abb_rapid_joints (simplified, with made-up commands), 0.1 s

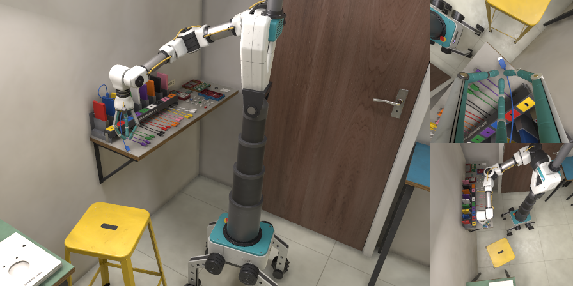R joints 69 6 -97 79 70 -77 75, 553 105 884, 0 0 -100, 100 3 0, 13, tips 0 -14 200, 11 7 199, -11 7 199. Torso joints 521. Base. Camera -278 1327 1737, 27 -81 -52, -94 -34 4
MoveAbsJ [68.6,5.7,-97.4,79.1,70.1,-77.1,75.1], v10, fine, tool0;
g_MoveTo 13.4;
Set_thumb [0.0,-13.5,199.6];
Set_index [10.8,6.6,199.3];
Set_middle [-11.3,6.6,199.4];
Set_torso [520.6];
Set_base [0.0,0.0,0.0];

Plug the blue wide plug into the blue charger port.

MoveAbsJ [68.3,5.9,-96.7,79.5,69.8,-77.7,80.0], v30, fine, tool0;
g_MoveTo 12.9;
Set_thumb [0.0,-12.7,199.8];
Set_index [11.1,6.7,199.5];
Set_middle [-11.1,6.6,199.4];
Set_base [0.0,-0.2,0.0];
